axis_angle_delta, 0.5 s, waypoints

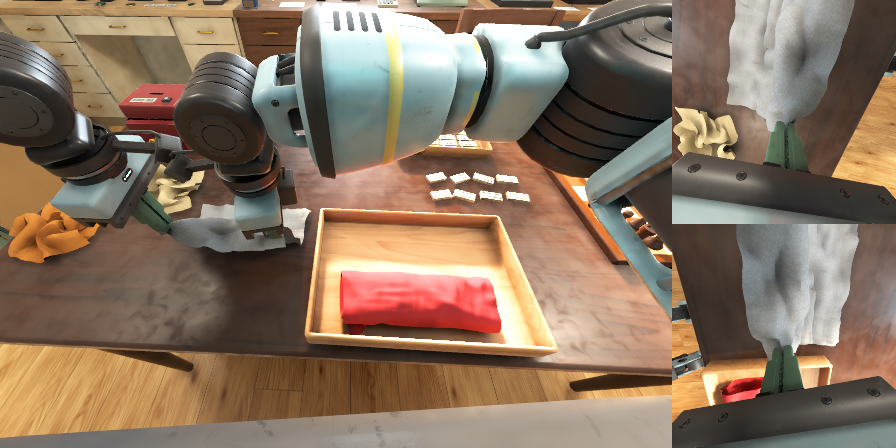R 468 81 103, 11 0 -99, 98 13 11, 2. L 480 257 119, 11 0 -99, -99 10 -11, 2. Base. Head -3 52. Camera 224 -4 424, 61 -3 -79, -5 -100 0

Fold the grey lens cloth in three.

right position: -3.9 0.4 -4.2; rotation: 0.05 0.99 0.11 4.5; gripper: 0.1
left position: -5.3 0.6 -5.6; rotation: -0.16 0.99 0.02 0.3; gripper: 0.2
base: 0.0 0.0 0.0
